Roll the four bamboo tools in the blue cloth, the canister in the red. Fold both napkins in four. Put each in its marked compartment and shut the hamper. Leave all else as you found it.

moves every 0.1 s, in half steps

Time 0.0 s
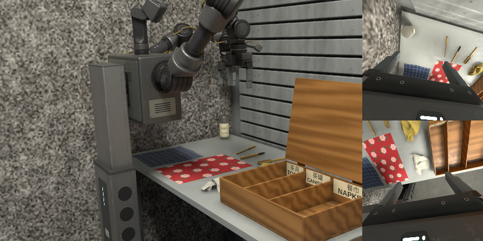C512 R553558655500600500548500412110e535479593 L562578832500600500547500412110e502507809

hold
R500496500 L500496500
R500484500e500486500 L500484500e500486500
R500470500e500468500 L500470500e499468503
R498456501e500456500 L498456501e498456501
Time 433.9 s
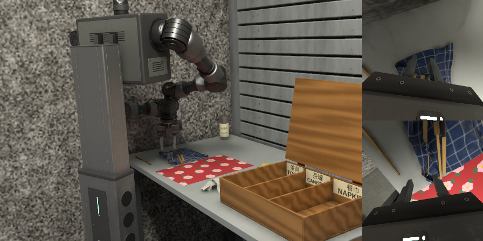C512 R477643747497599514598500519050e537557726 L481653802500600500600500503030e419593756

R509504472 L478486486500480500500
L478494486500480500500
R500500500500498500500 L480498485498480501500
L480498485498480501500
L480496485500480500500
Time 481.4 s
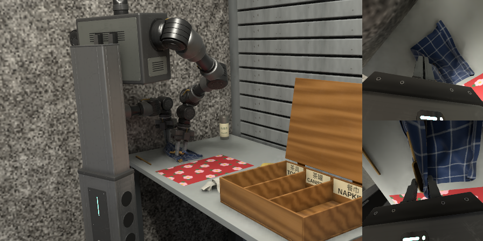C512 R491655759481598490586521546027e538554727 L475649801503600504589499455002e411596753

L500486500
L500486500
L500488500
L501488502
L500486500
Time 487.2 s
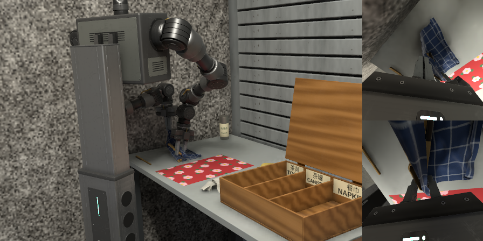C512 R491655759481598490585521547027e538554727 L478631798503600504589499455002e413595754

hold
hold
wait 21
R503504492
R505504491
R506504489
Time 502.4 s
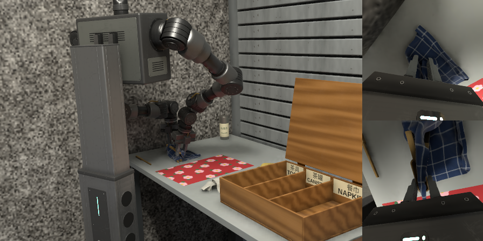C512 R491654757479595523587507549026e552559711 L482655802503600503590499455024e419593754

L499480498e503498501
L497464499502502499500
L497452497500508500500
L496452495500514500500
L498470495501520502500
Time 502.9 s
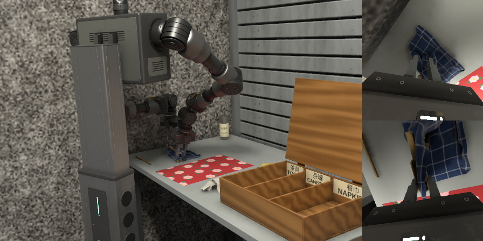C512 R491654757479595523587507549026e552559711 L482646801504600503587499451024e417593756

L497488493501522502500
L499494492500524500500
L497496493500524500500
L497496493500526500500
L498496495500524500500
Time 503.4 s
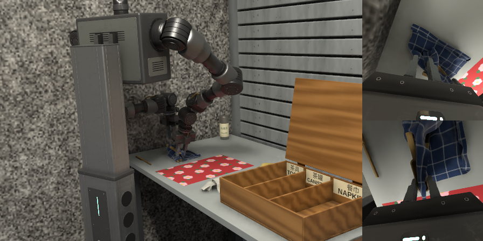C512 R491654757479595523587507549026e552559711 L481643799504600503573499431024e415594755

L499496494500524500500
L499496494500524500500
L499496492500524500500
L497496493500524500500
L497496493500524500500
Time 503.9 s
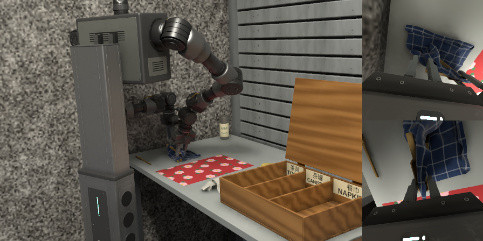C512 R491654757479595523587507549026e552559711 L480642797504600503558500419024e414595753

L498496495500524500500
L499496494500524500500
L499496492500526500500
L497496493500524500500
L498496495500524500500
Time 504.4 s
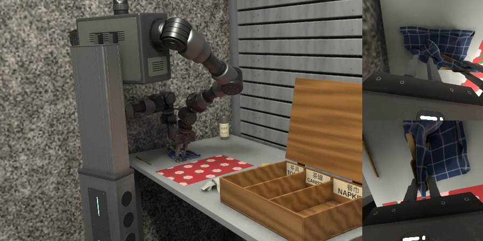C512 R491654757479595523587507549026e552559711 L480641796505600501537500407024e413595752

L498496495500524500500
L497496493500524500500
L497496493500524500500
L499496492500524500500
L499496492500526500500
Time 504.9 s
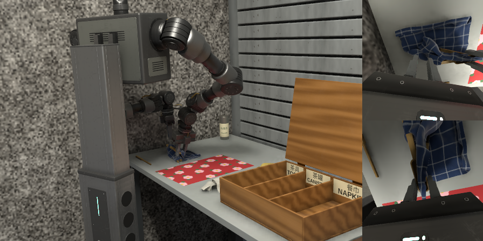C512 R491654757479595523587507549026e552559711 L479640794505600500516500401024e413595750

L498496495500524500500
L498496495500524500500
L499496494499524498500
L499498492499524498500
L499498492499524498500
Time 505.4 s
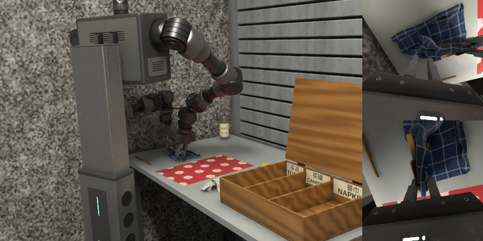C512 R491654757479595523587507549026e552559711 L479640792506600499494499400024e413596747

L499500492499524498500
L499500492499524498500
L498502495499524498500
L499500494499524498500
L499500492499524498500
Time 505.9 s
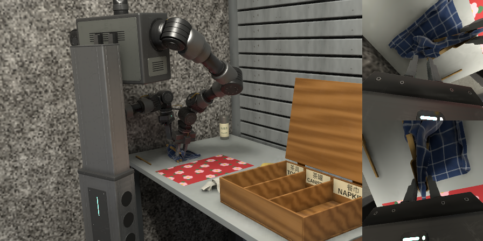C512 R491654757479595523587507549026e552559711 L479640790507600497474499403024e414596744

L499500492499524498500
L499500492499524498500
L499500492499524498500
L499500492499524498500e498502496
L499500494499524498500e497502499
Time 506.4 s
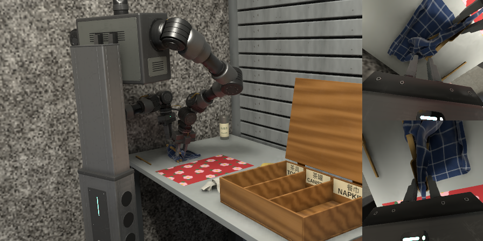C512 R491654757479595523587507549026e552559711 L478640788508600494454499411024e415596742

L499500494499524498500
L499500492499524498500e499500498
L499502492499524498500e496500500
L499502492499524498500e496500502
L499500492499524498500
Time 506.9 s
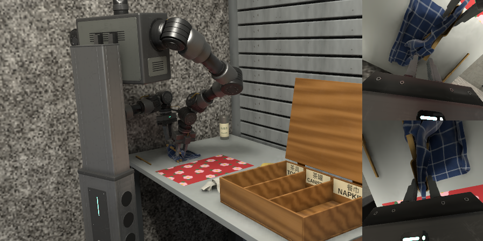C512 R491654757479595523587507549026e552559711 L478640786508599491434499425024e414596742

L499500492499524498500
L499500494499524498500e499500503
L499500492499524498500
L497500493499524498500
L499500492499524498500
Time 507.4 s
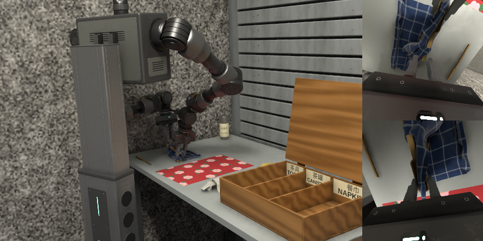C512 R491654757479595523587507549026e552559711 L478640784508599489419500441024e414596741

L499500494499522498500e500500504
L498500496500518500500
L498500496500512500500
L499500498500508500500
hold
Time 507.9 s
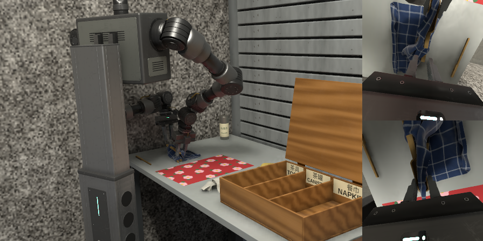C512 R491654757479595523587507549026e552559711 L477640783507599488412500452024e414596741

hold
hold
hold
Le497502508
Le494502516
Le492500521
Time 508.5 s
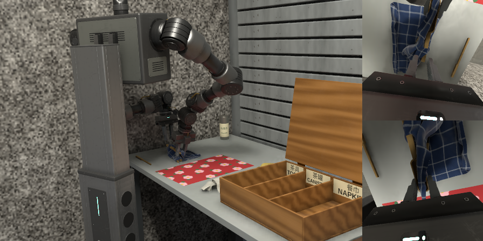C512 R491654757479595523587507549026e552559711 L477640783507599488412500452024e414596743

Le494500520
Le496500521
L501500497500500500497e496498521
L502502495e499498512
L502504490
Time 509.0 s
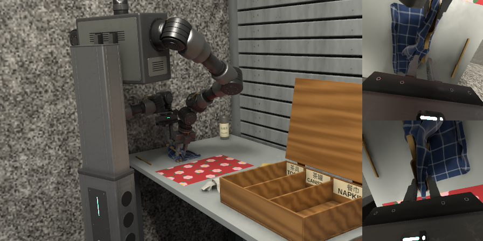C512 R491654757479595523587507549026e552559711 L478640783507599488412500452021e412596747

L501506488
L504504489
L504504489
L504504489
L504506489
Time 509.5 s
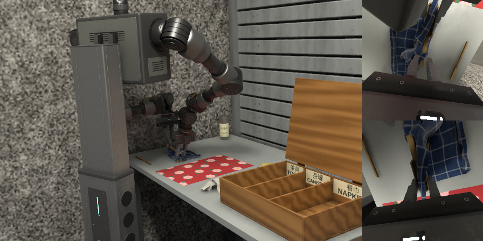C512 R491654757479595523587507549026e552559711 L479642780507599488412500452021e412596746

L504504489
L504504489
L504504489
L504504489
L504504489
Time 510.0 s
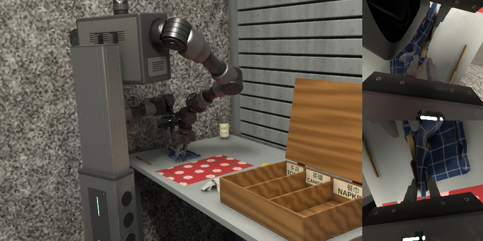C512 R491654757479595523587507549026e552559711 L480643777507599488412500452021e412596744

L504506489
L504506489
L505506491
L503506492
L501508493
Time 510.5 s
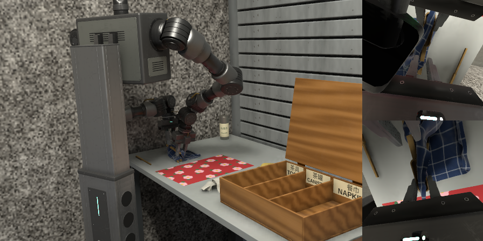C512 R491654757479595523587507549026e552559711 L481645775507599488412500452021e413596743

L501512493
L502512495
L503510497
L501510497
L501512497
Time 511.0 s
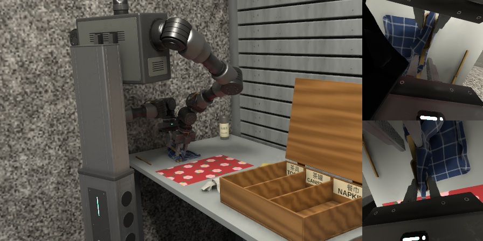C512 R491654757479595523587507549026e552559711 L481648774507599488412500452021e413596741

L501512497
L501510497
L500510500
L500510500
hold
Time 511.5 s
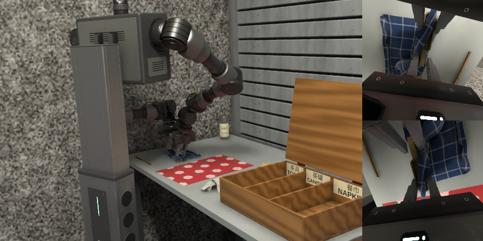C512 R491654757479595523587507549026e552559711 L481650774507599488412500452021e414596740

hold
hold
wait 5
L500500500500500500479
hold
hold
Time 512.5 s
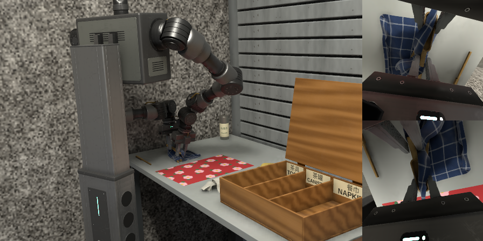C512 R491654757479595522587507549026e552559711 L482650774507599488412500452013e414596739

hold
R497500497500500500500 L493502494
L484502489496500502500
L477500488
hold
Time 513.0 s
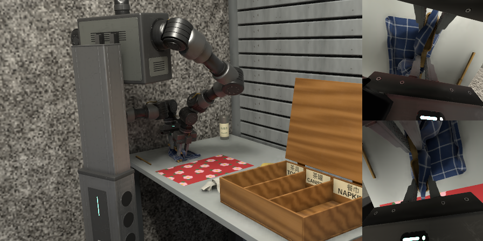C512 R493655758481595524588506548026e553559711 L484650775508599488412502453012e415596739

R486498493
hold
L484502489
R487498490
hold
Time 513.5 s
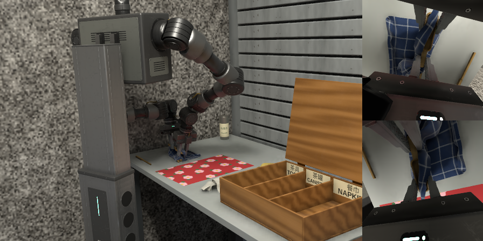C512 R493655758481595524588506548026e553559711 L484650775509599489412502452012e415596739

hold
hold
hold
hold
hold
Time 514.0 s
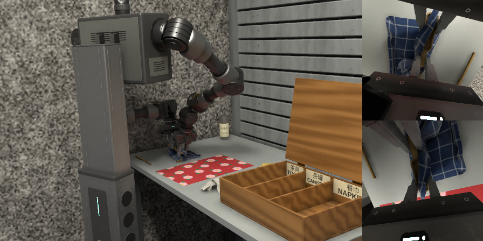C512 R493655758481595524588506548026e553559711 L484650775509599488412502452012e415596739

hold
hold
hold
hold
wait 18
L495496498500500500500
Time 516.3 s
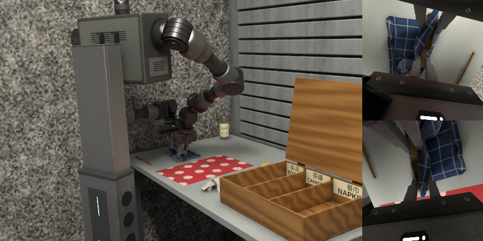C512 R493655758481595524588506548026e553559711 L484650775509599488412502452012e415596739

hold
hold
hold
hold
L483500490
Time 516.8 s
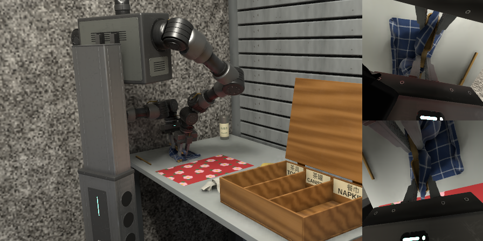C512 R494655759481595524588505547026e553559711 L485650776510599489412504453012e416596739

L483500490498498501510
L483500490499498503509
hold
hold
hold
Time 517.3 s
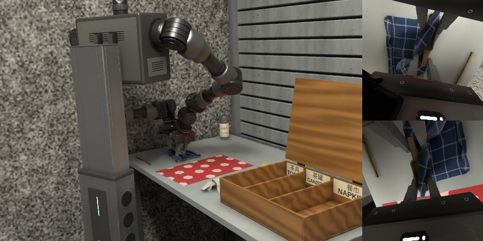C512 R491654757480595523587506549026e552559711 L482650774509599489412503452022e415596739

hold
hold
L504500500
hold
L500498500
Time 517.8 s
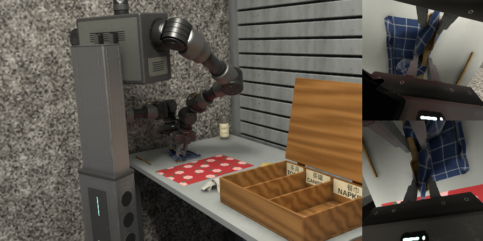C512 R492655757480595523587507549026e552559711 L483650774508599489412502452022e415596739

hold
hold
L503500501
hold
hold
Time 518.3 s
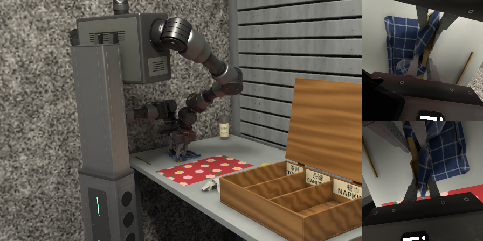C512 R492655757480595523587507549026e552559711 L483650774508599489412502452022e415596739

L492494497498500501500
L486488493497500503500
L486480498500500504500
L485478507502500504500
L485484515504498505500
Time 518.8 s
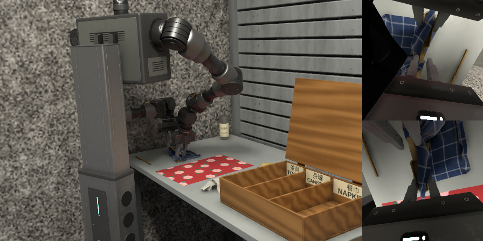C512 R491654757480595523587507549026e552559711 L480646774506599488412500452021e412597742

L482492523507496506500
L482498528508496508500
L482502528508496508500
L485504524505496506500
L486506522504498505500
